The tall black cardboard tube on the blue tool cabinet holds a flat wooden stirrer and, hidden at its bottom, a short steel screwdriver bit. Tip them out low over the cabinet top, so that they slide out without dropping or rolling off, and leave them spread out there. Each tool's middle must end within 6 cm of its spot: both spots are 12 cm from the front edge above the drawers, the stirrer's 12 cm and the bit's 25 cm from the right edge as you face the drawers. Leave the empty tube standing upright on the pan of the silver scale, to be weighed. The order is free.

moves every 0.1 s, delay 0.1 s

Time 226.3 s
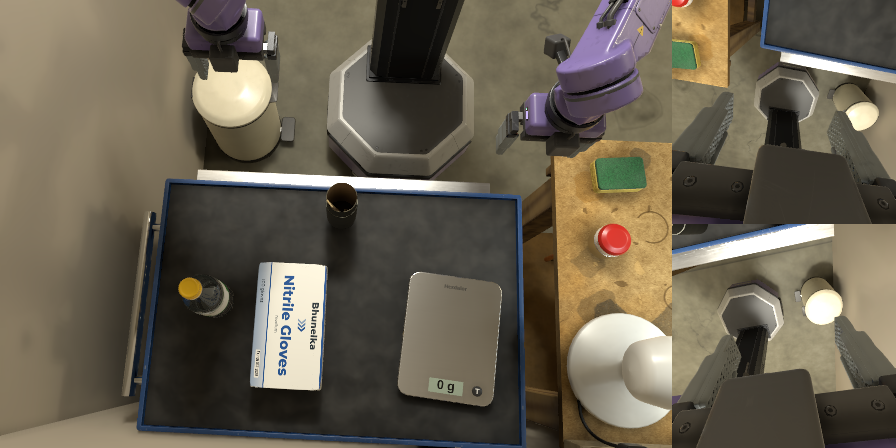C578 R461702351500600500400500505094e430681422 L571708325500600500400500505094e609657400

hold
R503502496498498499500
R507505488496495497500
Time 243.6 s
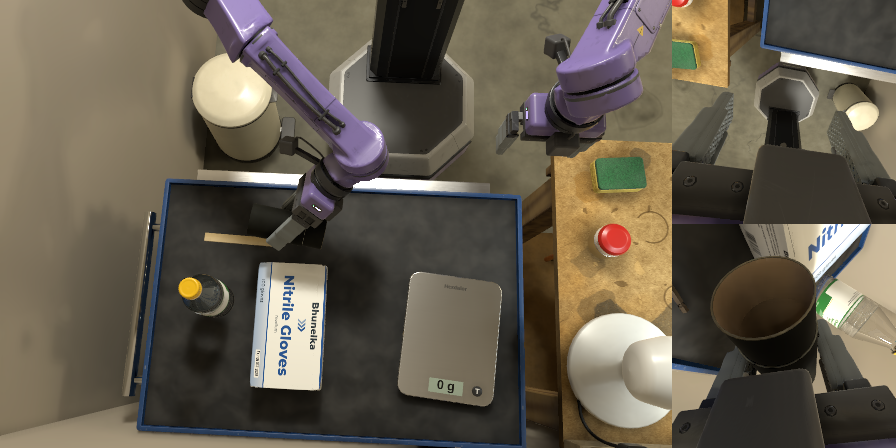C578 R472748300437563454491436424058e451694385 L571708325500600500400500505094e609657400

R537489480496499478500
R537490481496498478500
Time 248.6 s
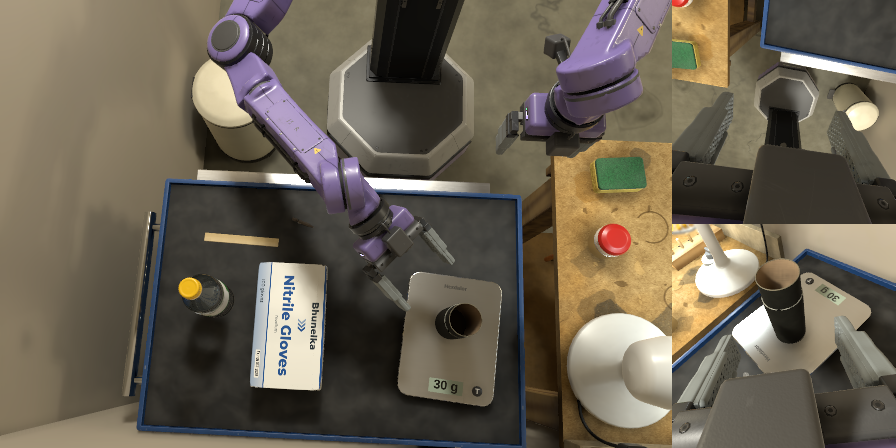C578 R534738277563547438430500428094e455733379 L571708325500600500400500505094e609657400

hold
hold
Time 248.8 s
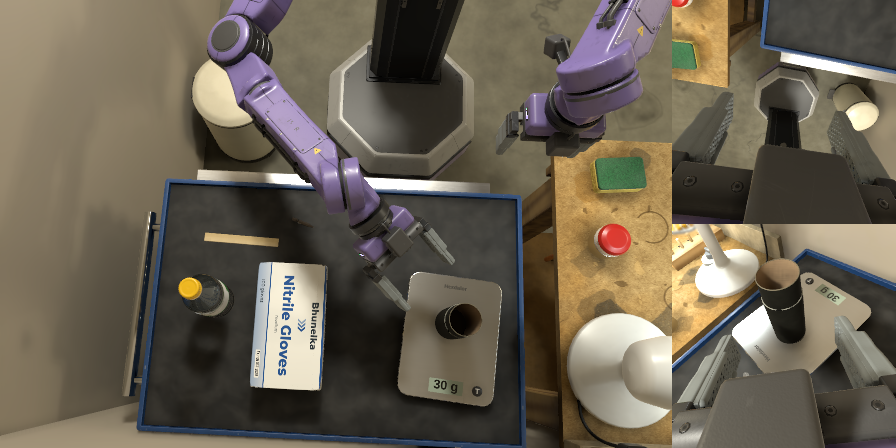C578 R534738277563547438430500428094e455733379 L571708325500600500400500505094e609657400

hold
hold
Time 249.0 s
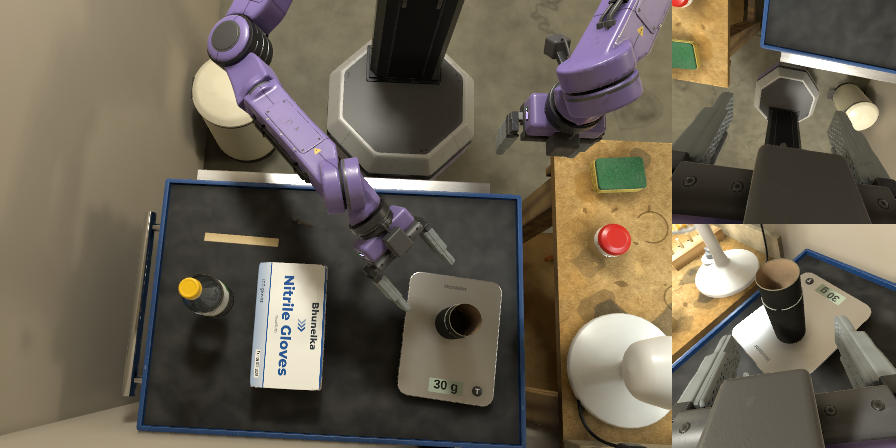C578 R534738277563547438430500428094e455733379 L571708325500600500400500505094e609657400

done
